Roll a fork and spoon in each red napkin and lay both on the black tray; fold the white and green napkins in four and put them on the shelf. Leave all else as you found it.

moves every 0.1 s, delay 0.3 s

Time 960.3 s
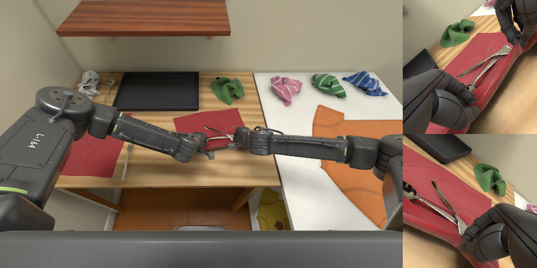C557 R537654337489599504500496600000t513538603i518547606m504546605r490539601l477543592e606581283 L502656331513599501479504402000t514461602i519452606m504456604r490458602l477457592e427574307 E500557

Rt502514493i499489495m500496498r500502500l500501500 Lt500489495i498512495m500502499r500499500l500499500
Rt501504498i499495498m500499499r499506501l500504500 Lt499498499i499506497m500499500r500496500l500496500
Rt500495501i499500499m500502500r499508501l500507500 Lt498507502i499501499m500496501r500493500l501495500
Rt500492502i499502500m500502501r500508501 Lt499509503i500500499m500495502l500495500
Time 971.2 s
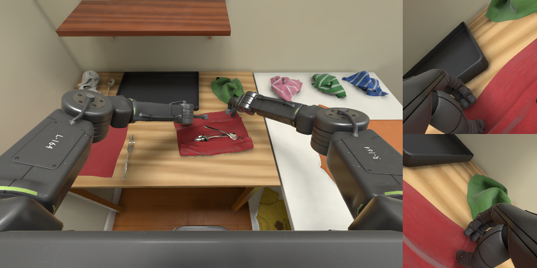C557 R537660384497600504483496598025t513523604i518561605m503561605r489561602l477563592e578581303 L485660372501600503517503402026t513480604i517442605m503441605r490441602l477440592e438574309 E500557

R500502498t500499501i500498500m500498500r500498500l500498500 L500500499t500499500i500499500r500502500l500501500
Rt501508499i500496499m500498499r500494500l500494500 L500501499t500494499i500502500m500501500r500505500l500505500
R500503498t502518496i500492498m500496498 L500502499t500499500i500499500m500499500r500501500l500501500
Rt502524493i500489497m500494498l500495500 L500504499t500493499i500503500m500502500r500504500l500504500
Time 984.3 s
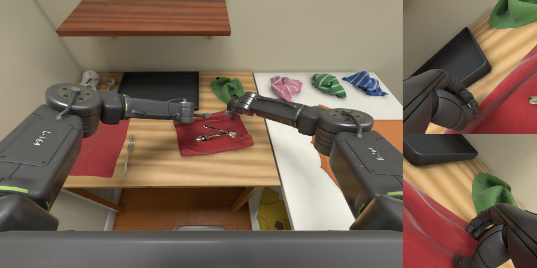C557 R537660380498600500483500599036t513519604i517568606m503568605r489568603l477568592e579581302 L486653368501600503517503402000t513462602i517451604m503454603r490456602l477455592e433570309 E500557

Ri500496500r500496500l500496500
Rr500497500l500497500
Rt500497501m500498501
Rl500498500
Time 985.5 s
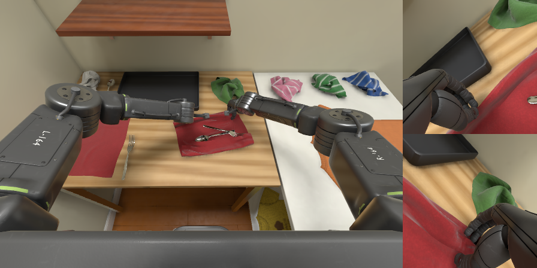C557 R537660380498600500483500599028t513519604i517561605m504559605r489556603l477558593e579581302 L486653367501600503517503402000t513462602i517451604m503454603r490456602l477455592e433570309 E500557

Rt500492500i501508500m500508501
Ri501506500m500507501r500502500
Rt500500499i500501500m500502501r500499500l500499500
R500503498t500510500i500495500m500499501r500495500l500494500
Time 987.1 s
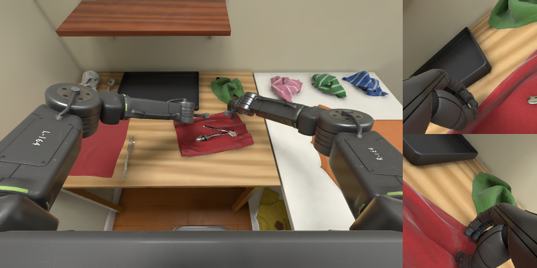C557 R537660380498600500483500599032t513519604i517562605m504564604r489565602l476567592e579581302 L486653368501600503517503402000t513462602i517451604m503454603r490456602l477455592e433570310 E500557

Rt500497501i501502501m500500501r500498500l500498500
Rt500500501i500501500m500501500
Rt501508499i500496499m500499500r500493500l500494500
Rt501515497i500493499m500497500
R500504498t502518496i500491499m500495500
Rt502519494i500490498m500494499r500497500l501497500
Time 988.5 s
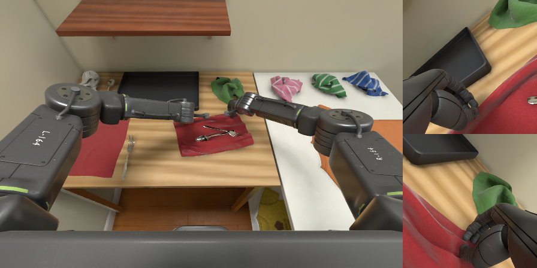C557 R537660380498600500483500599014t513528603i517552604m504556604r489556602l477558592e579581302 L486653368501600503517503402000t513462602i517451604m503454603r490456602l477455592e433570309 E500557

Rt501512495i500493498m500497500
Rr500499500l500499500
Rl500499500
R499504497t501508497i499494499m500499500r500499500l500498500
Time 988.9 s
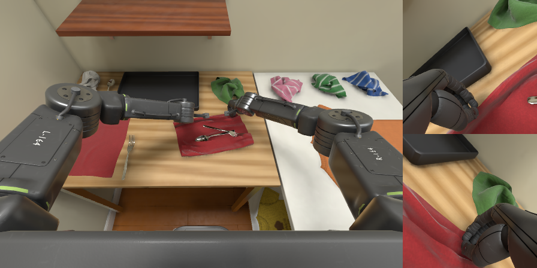C557 R537660380498600500483500599000t514539600i518549603m504554603r489552602l477554592e579581302 L486653367501600503517503402000t513462602i517451604m503454603r490456602l477455592e433570309 E500557

Ri499493498m500498500r500498500
hold
R500504497t502508497i500492498m500498500r500498500l500499500
Rl500499500
hold
Rt503509496i500492498m500498500r500498500l500498500
hold
Ri499492498
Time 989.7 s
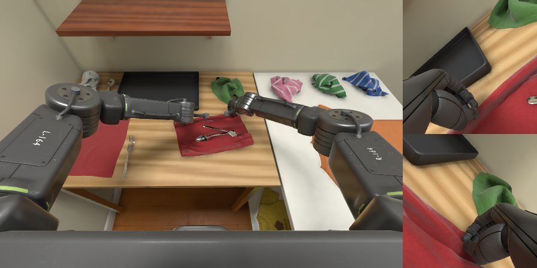C557 R536660380498600500483500599000t512542600i518547604m504549603r489548602l477550592e579581302 L486653367501600503517503402000t513462602i517451604m503454603r490456602l477455592e433570309 E500557

Rt503510495i499492497r500499500l500498500
Rm500498499r500499500
Ri500492497m500498500
hold
Rt503508496
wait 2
R500502497
R500499496
R500495496
R500491496r500499500
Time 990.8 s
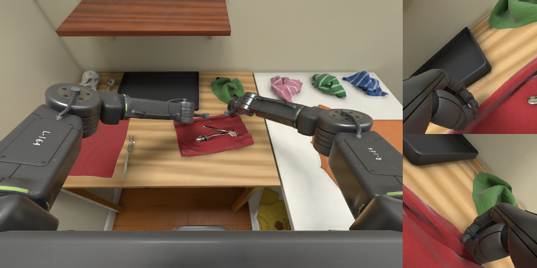C557 R536660380498600500483500599000t511544599i518545603m504548603r489546602l477547592e579581302 L486653367501600503517503402000t513462602i517451604m503454603r490456602l477455592e433570309 E500557

R501488496 L499498498
R500486495i499493498 L499498497
R500486495
R500488496t501492505i500500501m500497501r500495500l500495500
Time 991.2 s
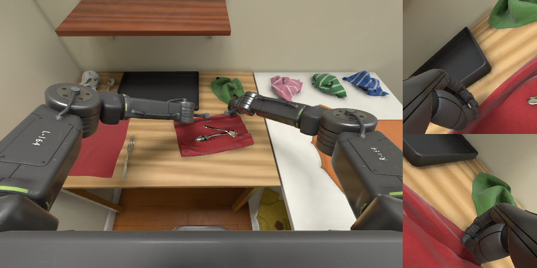C557 R536659379498600499483501599000t511544599i518545603m504549604r489546602l477547592e580580301 L486653367501600503517503402000t513462602i517451604m503454603r490456602l477455592e433570309 E500557

Ri500499501r500497500l500496500
R500497498t502494504i500498501m500497501
Ri500496500m500495500
Rt501498501i500497500m500499500 Lt502486493i500511496
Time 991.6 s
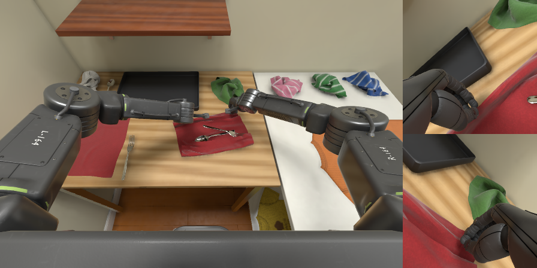C557 R537654378498600499483501599000t511540602i518546605m504547605r489542602l476544592e584578301 L486653367501600503517503402000t513462602i517451604m503454603r490456602l477455592e433570309 E500557

Rt502504499i499497499m500499499 Lt503481490i500514495m501504499
R500498498i499497499m500499499 L500498498t503480489m501504498
R500496498501500500500 L500498497i499515494m500505498r500501500
R500495498 L500497496l500501500
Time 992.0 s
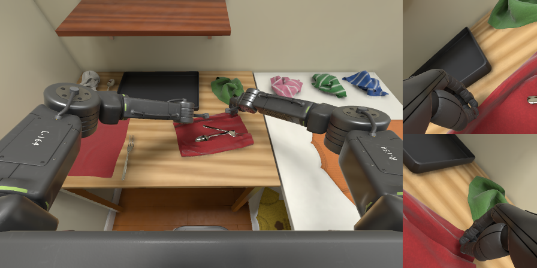C557 R537654378498600499483501599000t511537604i518544606m504545605r489542602l476544592e584578301 L486653367501600503517503402000t513461602i517451605m503455604r490456602l477455592e433570309 E500557

R500494497 L500496495m500505498
R500493495 L500495494r500501500
R500491492 L500492492i501514494
R501488490500500501500 L500490489499500499500
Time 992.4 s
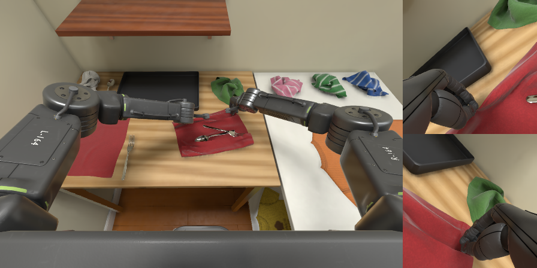C557 R537653377498600500483500599000t512537604i518544606m504545605r489542602l476544592e585578301 L486652366501600503517503402000t512457600i516453604m503455603r490457602l477455592e432570309 E500557

R502487488 L501488488
R503486487 L502487486499500499500t503486492l500501500
R502486486 L502487486499500499500t503487493r500501500
R502487488500499501500 L501488488t500511506i497498502m500500502r500504500l500504500
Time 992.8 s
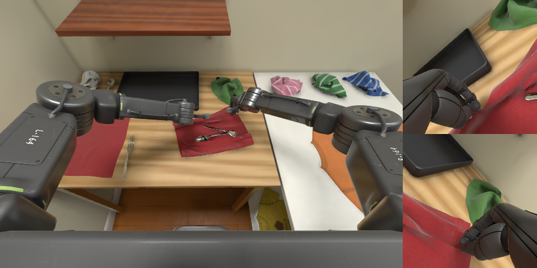C557 R537650375498600500483500599000t512537604i518544606m504545605r489542602l476544592e587576300 L486649364501600503517502402000t513455599i520456604m503456603r490457602l477456592e431569309 E500557

R501491491 L501492492499500499500t500510507i498499503m500502502r500501500l500503500
Li498501501l500499499
Lt501501501i498505498m500502499
Rt501503499 L499500499t502498499i498508497m500503498r500499500
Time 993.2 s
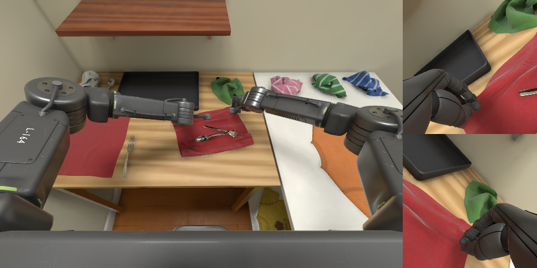C557 R538645371497600500482499598000t512537604i518544606m504545605r489542602l476544592e593574297 L487645359503600502517501402000t512456601i519455606m503457605r490460603l477458592e427566309 E500557

Ri500497499 L499499499t501504500i499504499m500502499
Lt501504501
L500499499t501504500i500503499
Lt500503500i500503499
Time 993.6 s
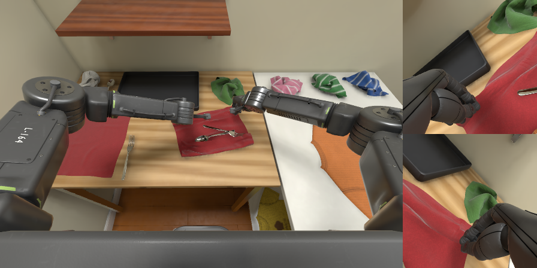C557 R538645371497600500482500598000t511538604i518544606m504545605r489542602l476544592e594574297 L487645359503600501517501402000t511456602i518455606m503457605r490458602l477456591e427566309 E500557

Rt501502499i500498499l500501500 Lt500504501i500502500r500499500
R499500501t501498500i500500499m500501500r500502500l500503500 L500501500t500507501i501499500m500498500r500497500l500498501
R499501503t501493500i500504500m500503500r500506500l500506500 L500501501500499500500t499513502i501493501m500493500r500493500l500494501
R499501504500499499500t501491500i500506500m500505500r500508500l500507500 L500502501t499515502i501490502m500491501r500493500l500494500
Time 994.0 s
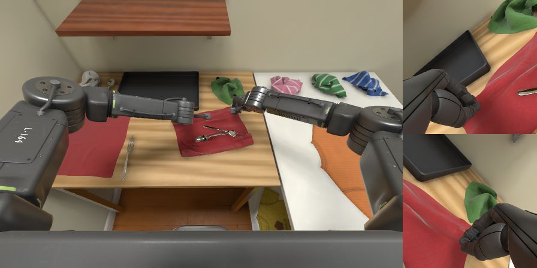C557 R538645371497600500482500598000t511537604i518544606m504545605r489542602l476544592e594574297 L487645359503600501517501402000t512458601i519456606m503458605r490458602l477456591e427566309 E500557

R499502504t501493501i499505500 L501502502t499512502i500493501m500494501l500495500
R498502505501498499500t500493501i499506500m500506500r500507500l500507500 L501502502500499501500t500509501i500490501m500493501r500494500l500494500
R498502506 L501502503t501505501i499493500m500496500l500495500
R498502507501498500500t500493500i500507500m500507500r500507500l500507500 L501502503500498501500t501507501i499491499m500493500r500492500l500493500
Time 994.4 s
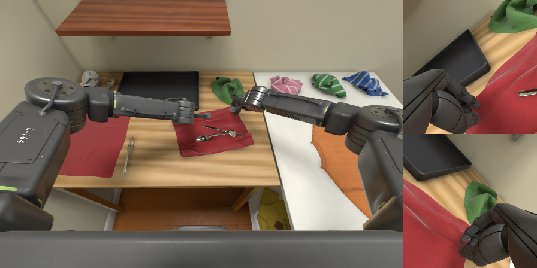C557 R538646372497600500481500598006t512530604i518549605m504549605r489549602l476551592e592574298 L487646360503600501518501402008t511471603i519451607m503451606r490451602l477450592e428567309 E500557

R499502507t500496500i500503500m500503500r500503500l501503500 L501503504500498500500t501502500i500494499m501497499r500497500l500497500
R498503507500498499500t500492500i500508500m500507500r500507500l501507500 L501503504500498500500t501506500i500492498m501493500r500493500l500493500
R498503507t500497500i500503500m500503500r500502500l500503500 L501503504500498500500t501501500i500498499m500498500r500499500l500498500
R498503508500498499500t500493500i500507500m500507500r500507500l500507500 L501504504500498501500t501506501i499495499m500494500r500494500l500493500
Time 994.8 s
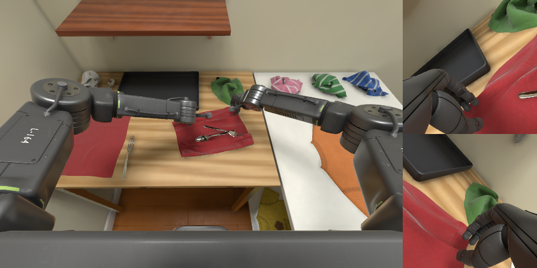C557 R537647375498600500479499598019t512523605i517555605m503556605r489556602l477558592e590575299 L488647361502600501520501402021t511478604i518445607m503445606r490444602l477443592e430567309 E500557

R498503508t501497500i500502500m500503500r500502500l500503500 L501504504t501503501i499498499m500497500r500497500l500496500
R499504508501498499500t501492500i500507500m500507500r500507500l500507500 L501504503500498501500t500508500i500492499m500492499r500491500l500491500
R499504507t500497500i500502500m500502500r500502500l500502500 L501504503t500503500i500497500m500497500r500497500l500497500
R499505506t500493500i500507500m500507500r500507500l500507500 L501505503500498500500t500507500i500493500m500493500r500493500l500493500
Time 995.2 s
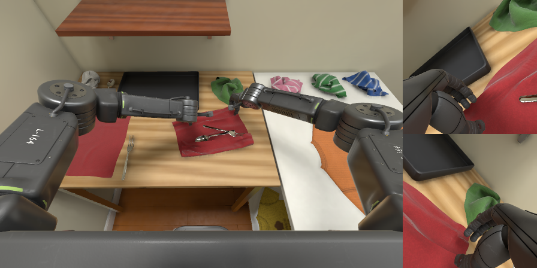C557 R537648378498600500477500597032t512517605i517562605m503562605r489562602l477564592e587575301 L488648363501600501522500403031t513482605i518439606m503439605r490439602l477437592e433569309 E500557

R498505505500499500500t500498500i500503500m500503500r500503500l500503500 L500505503t500503500i500497500m500497500r500497500l500498500
R498505505500499500500t500493500i500508500m500508500r500508500l500507500 L500505503500499500500t500508500i500492500m500492500r500492500l500493499
R498505505500498499500t500497500i500503500m500503500r500503500l500502500 L500506502500499501500t500503500i500497500m500497500r500497500l501498500
R499505504t500492500i500507500m500507500r500507500l500505499 L501506502t500507500i500493500m500493500r500493500l501494499
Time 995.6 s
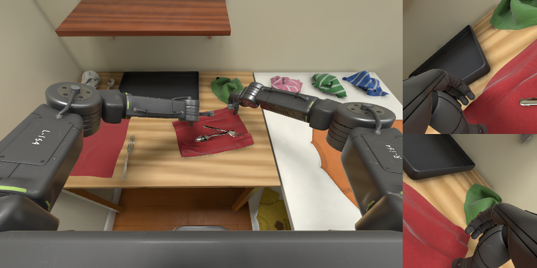C557 R537650380499600500476499597042t513512605i517566606m503567605r489567602l477569592e584576302 L489650364501600500524500403042t512488605i518434605m503433605r490433602l476431592e434570309 E500557

R499506502t500496500i500503500m500503500r500503500l500502499 L501507501t500503500i500497500m500497500r500497500l500497500
R499507501t500493500i500506500m500506500r500507500l501504499 L500506500t500507500i500494500m500493500r500494500l500494498
R500508500 L499508500501499500500i500496500
R500511499l500502499 L499511499m500497500
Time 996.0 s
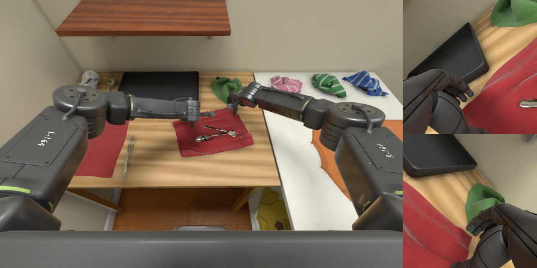C557 R536652383500600500474500597056t513505605i517574606m503574605r489574602l477575591e581577303 L489653366500600500525500403056t512495605i518426606m503426605r489426603l477424591e437572309 E500557

R499513498l500502499 L500514499m500499500
R499515498 L500515499500500500500e509508498
R500511499 L500512499
Rl499503499
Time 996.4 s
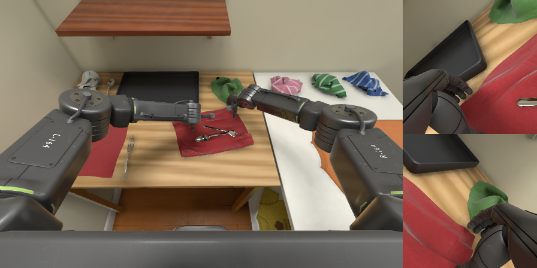C557 R536656383500600500474500597064t512501605i517577606m503578605r489579602l477576591e578579303 L489656366500600501526501403065t512499605i518422606m503422605r489422603l477422591e438575308 E500557

R500502498m500499500r500498500l499502500
Rt500508500i500497500m500497500r500494500l499497501
Rt501515500i500493500m500495500 L500499498
Rt501517500i500491500m500494500r500495500
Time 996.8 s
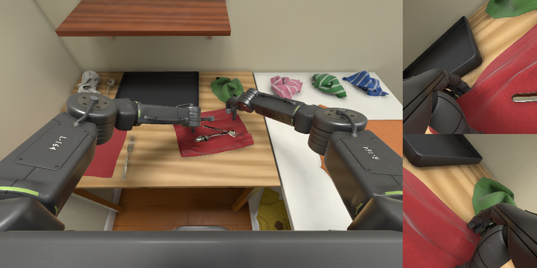C557 R536660383500600500474500597064t512500605i517577606m503578605r489579602l477578591e576581302 L489660366500600500526501403065t512500605i518422606m503422605r489422603l477422590e440576308 E500557

Rt500510500m500495500r500495500l500496500
Rt500505499i500495500m500494500r500492500l500492500
Ri500495500m500493500r500491500l500491500
Rm500494500r500492500l500492500 L500500499
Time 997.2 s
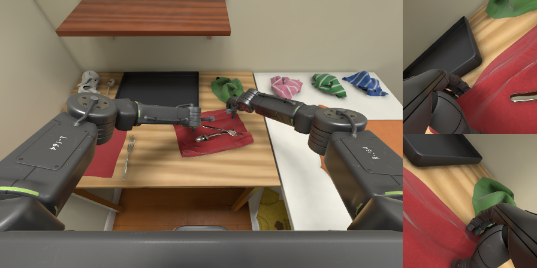C557 R537660383500600500474500597045t513514605i517570606m503573605r489572602l477574592e576581303 L489660366500600501526501403065t512500605i518422606m503422605r489422603l477422590e440576308 E500557

Rm500495500r500494500l500494500
Ri500497500r500495500l500496500 L500499499
Rm500497500r500496500l500497500 L500499499
Rl500497500
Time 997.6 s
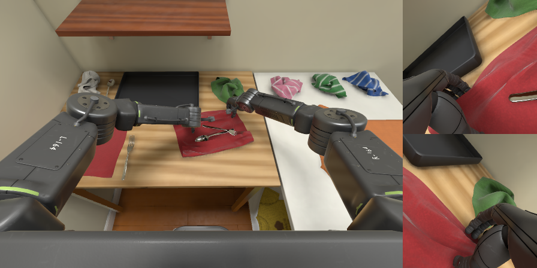C557 R536660383500600500474500597036t513517604i517565606m503565605r489563602l477564592e576581302 L489660366500600501526501403065t512500605i518422606m503422605r489422603l477422590e440576308 E500557

Rm500498500r500498500
Ri500498499 L500500499
R499502498r500498500 L500502499
R499503498i500499500m500499500l500499500 L500504499
R499503498 L499505499
R499503498 L499504499
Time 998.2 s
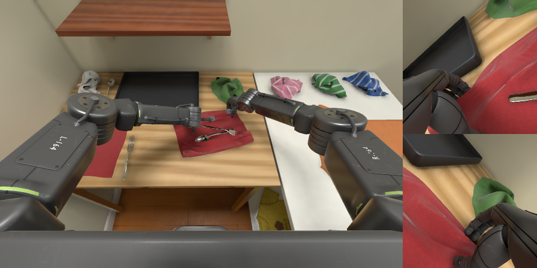C557 R537660383500600500474500597032t513517604i517562605m503561605r489557602l476559592e576581302 L489660366500600501526501403065t512500605i518422606m503422605r489422603l477422590e440576308 E500557

L499503499
hold
hold
Lt500498500i500501500m501501501r500501500l499500500
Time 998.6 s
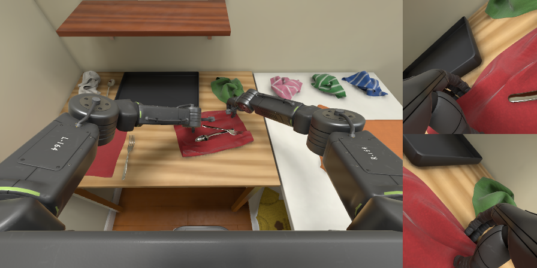C557 R536660384500600501474499597032t513517604i517562605m503561605r489556602l476558592e576582303 L489660367500600501526501403065t512500605i518422606m503422605r489422603l477422590e441577309 E500557

R500503497t500496501i501503501m500504501r500505501l500505501 Lt501490500i500504500m500503500r500505500l500504501
R500502497t500498500i501502500m500503500r500506500l500506500 L500503498t501478499i500510500m500506500
R500502496t500492500i500508500m500509500r500514500l500513500 L500503497t502467496i499516499m500510499r500505500l500503500
Rt500498500i500502500m500503500r500506500l500507500 L500503497t502469495i499516499m500511499r500505500l499503499
R500502496t500492500i500507500m500508500r500508500l501508499 L499503497t502480495i500514498m500512499r500510500l499506499
R500502496t500496500i500504500m500504500r500502500l501501499 L500502495t500494498m500510500r500511500l499507499
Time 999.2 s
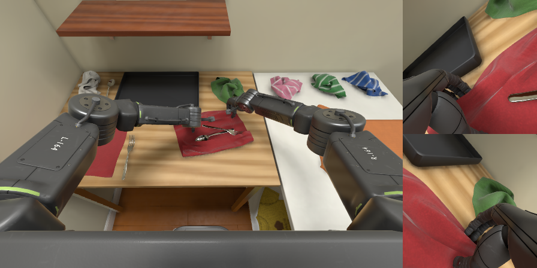C557 R536660384500600501474499597035t513515604i518563605m503563605r489561602l476563592e576582303 L489660367500600501526501403051t512491605i518428606m503426605r490426603l478428592e440577309 E500557

R500502495t500493501i500508500m500507501r500504500l500503499 L500502494t499506502i500502500m500504501r500506500l500503500
R501502494t500497501i500504500m500502501r500499500l500499500 L501501495t499513504i500497501m500500501l500501500
R501502494 L501501495t499521504i500489502m500493501r500494500l500495500
R501503494t501509499i500495500m500498500r500495500l500495500 L500502495t499513502i500495501m500499500r500499500l500500499
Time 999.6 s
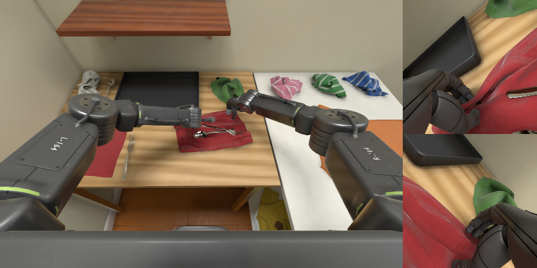C557 R537660383500600501474499597045t513510604i517567605m503569605r489569602l477571592e577582302 L489660366500600501526501403013t514466600i517443604m503438604r490435603l477434592e440577308 E500557

R501503495t501520497i500489499m500494499 L500502495t499512501i500493501m500497500r500498500l500498500
R501503495t502530493i500484498m500491499 L500503495t499506500i500497500m500501500r500502499l500502500
R501503495t503529491i500484497m500490498r500496500l500497500 L500503496t500505501
R500502495t502520493i500486498m500490499r500494500l500494500 L500503496t500500501i500502500m500502500r500503500l500503500
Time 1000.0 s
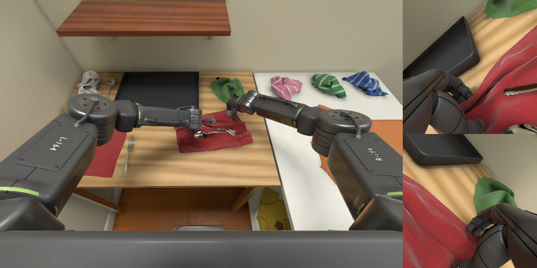C557 R537660381500600501474499597049t512510605i517571605m503572605r489568602l477570592e579582302 L490660364500600501526501403033t513481604i517437605m503435605r489434603l477433592e440577308 E500557

R500502495t501507498m500492500r500492500l500492500 L500503495t501495500m500501500r500504500l500505500
Rt499497502i500497500r500493500l500493500 Lt501483497i500509499m500504499
R500502496t499492504i500500501m500499501r500497500l500497500 L500503496t503473491i500515497m500507498r500504500l500504500
Rt498484506i500505502m500503502r500502500l500502500 Lt503473490i500516496m500508498r500503500l500503500
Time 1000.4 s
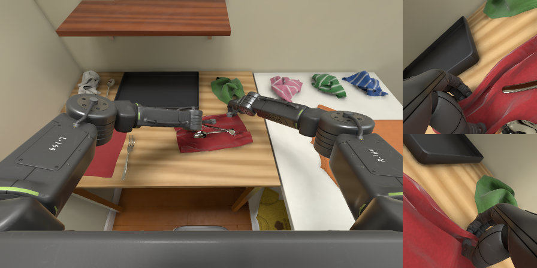C557 R537660380500600501474499597001t515542597i517552603m503558603r489561603l477563592e580582301 L490660363500600501526501403035t512483604i517435605m503436605r490437602l477435592e439577308 E500557

Rt498480506i500509502m500505502r500504500l500504500 Lt499512503i500497501m500500501r500499500l500498500
R500503497t499484504i500510502m500505502r500504500l500504500 Lt498523507i500490503m500497502
R500500499500500500500t500489502i500510502m500506502 L500500500t498525506i501489503m500496502
R500500500t500491501i500508501 L499501500t499512502i501490502m500497501
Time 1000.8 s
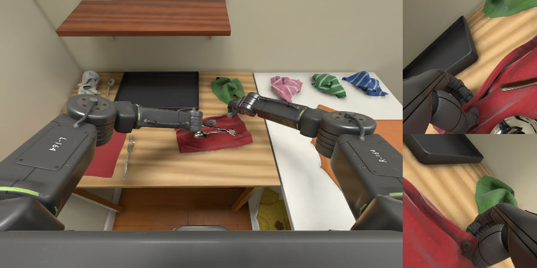C557 R537660379500600501474499597007t514534601i517552604m503556604r489557603l477559592e581582301 L490660362500600501526501403003t515461598i517448603m503443603r490441602l476440592e439577308 E500557

Rt500492501m500504501 Lt500508501m500499500
Ri501504500 L499502499
Rt499496500i501501500 Lt500504500
Ri500499500
